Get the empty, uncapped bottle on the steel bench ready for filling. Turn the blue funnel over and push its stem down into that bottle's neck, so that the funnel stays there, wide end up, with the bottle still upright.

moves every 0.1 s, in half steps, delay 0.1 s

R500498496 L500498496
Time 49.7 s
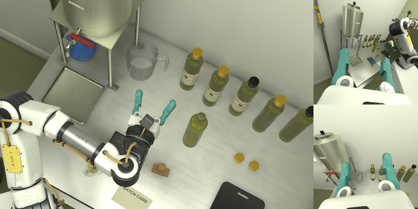C570 R521801363535509593593484466072e435807352 L347816370592514538538499408072e345784290

R499502497 L500502496
R499512497e500514500 L499512497e500514500
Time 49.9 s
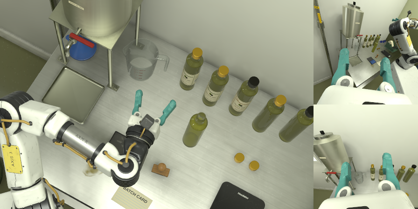C570 R521801363535509593593484466072e435808352 L347816370592514538538499408072e345784290

R499526497e500528500 L499526497e500530500
R499538497e500542500 L501538498e500542500
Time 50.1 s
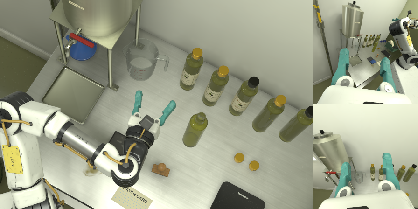C570 R521803363535509593593484466072e435808352 L347818370592514538538499408072e345785291

R502548496e500544500 L501546498e499544502
R502554496e499546502 L499554497e498546504
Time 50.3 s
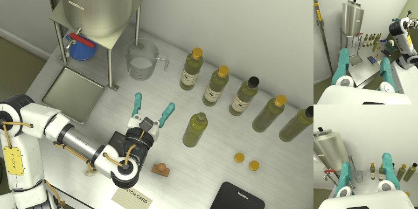C570 R521807363535509593593483466072e435813352 L347822370592514538538499408072e345789291

R500548496e499544502 L500548496e499544502
R500542496e500544500 L500542496e500542500
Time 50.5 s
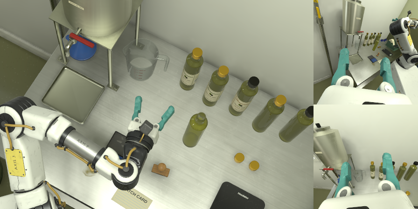C570 R522813363535509593593484466072e435817352 L347828370592514538538499408072e345794291

R500540496e500544500 L500540496e500544500
R499540497e500544500 L500542496e500544500
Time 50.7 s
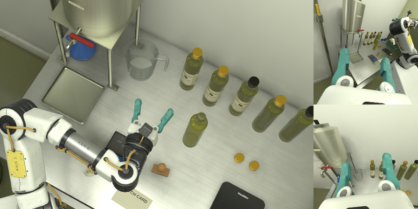C570 R522818363535509593593484466072e435822352 L347833370592514538538499408072e345798291

R499540497e500544500 L501542498e500544500
R499540497e500542500 L501540498e500542500
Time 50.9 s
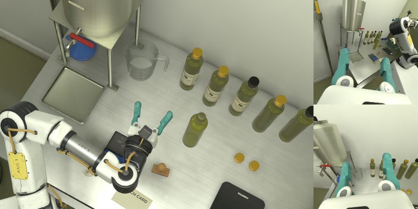C570 R521822363535509593593484466072e435827352 L347837370592514538538499408072e345803291

R499540497e500542500 L499538497e500542500
R500538496e500542500 L500538496e500542500
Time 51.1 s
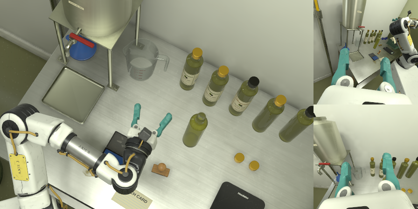C570 R521827363535509593593484466072e435831352 L347842370592514538538499408072e345807291

R500540496e500542500 L500540496e500542500
R502540496e500542500 L499540497e500542500
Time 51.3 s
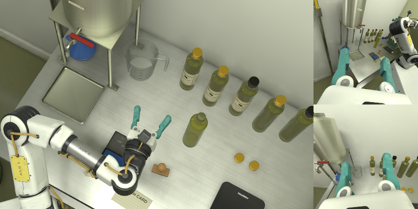C570 R521831363535509593593484466072e435835352 L347846370592514538538499408072e345812291

R501536498e500542500 L499536497e500542500
R499528497e501540498 L501528498e502542496
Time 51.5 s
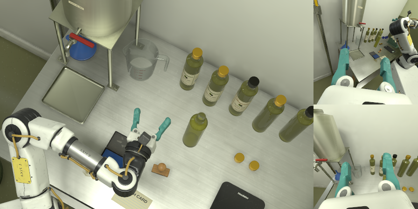C570 R522835363535509593593484466072e435840352 L347850370592514538538499408072e345816291

R499514497e499524497 L501514498e502526496
hold
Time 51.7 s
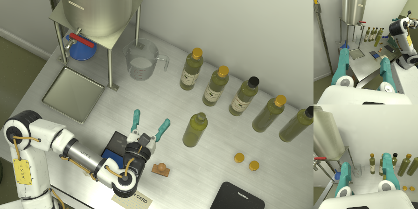C570 R521838363535509593593484466072e435845352 L347853370592514538538499408072e345822290

hold
hold
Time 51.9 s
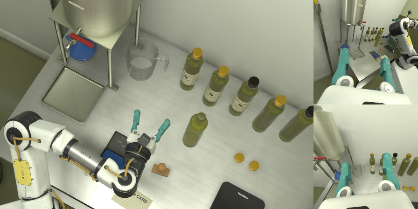C570 R521838363535509593593484466072e435845352 L347853370592514538538499408072e345822290

L499500497
hold
R498502499500500500468
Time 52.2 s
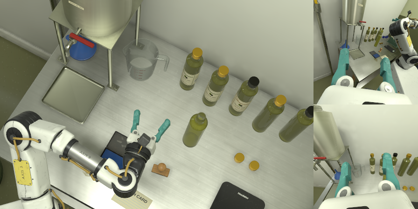C570 R521838363535509593593484466072e435845352 L347853370592514538538499408072e345821290

R494512508500498500500
R488526521502496501500
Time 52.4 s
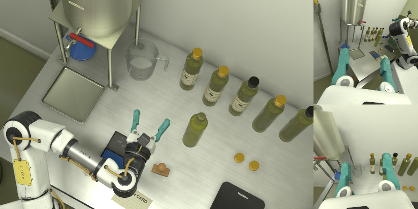C570 R521839364535509593593483467072e434845352 L347853370592514538538499408072e345821290

R478548541501492503500
R468564558501490503500
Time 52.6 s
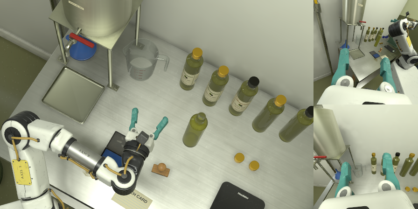C570 R520842366533509594593484468071e433846352 L347853370592514538538499408072e345821290

R463576569500488504500
R462580570502488505500
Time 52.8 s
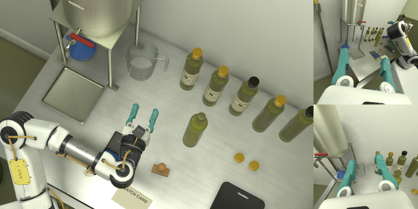C570 R516850374530509595595485472040e429849353 L347853370592514538538499408072e345821290

R463580569502488505500
R461580568501486503500
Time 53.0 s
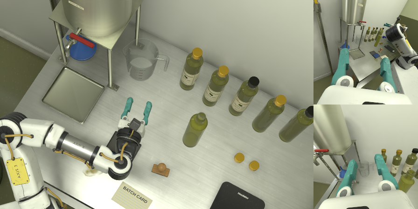C570 R511861383524509597597488477040e423854354 L347853370592514538538499408072e345821290

R455580565501486503500
R450580563500486504500
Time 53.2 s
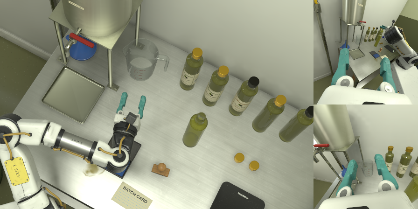C570 R508867389520508598597488481040e421855354 L347853370592514538538499408072e345821290

R441580558500488504500
R436580554500488504500
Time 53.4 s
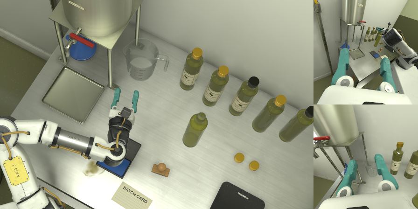C570 R502875395515508598598490485040e418858354 L347853370592514538538499408072e345821290

R434580550500486504500
R435578548502486505500e477518493
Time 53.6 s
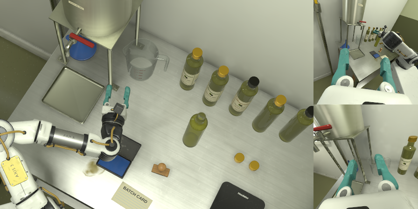C570 R494886403509508599599492491040e413862352 L347853370592514538538499408072e345821290

R434578550502486505500e480520495
R434576550501486503500e481524498
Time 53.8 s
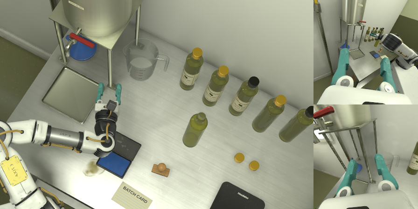C570 R488893407506507600600493495040e412863352 L347853370592514538538499408072e345821290

R434580550501486503500
R434580550500486504500
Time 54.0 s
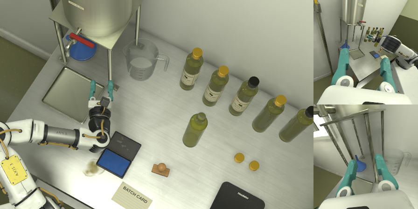C570 R480903414500507600600494501040e409867352 L347853370592514538538499408072e345821290

R435578553500486504500
R440574556500488504500
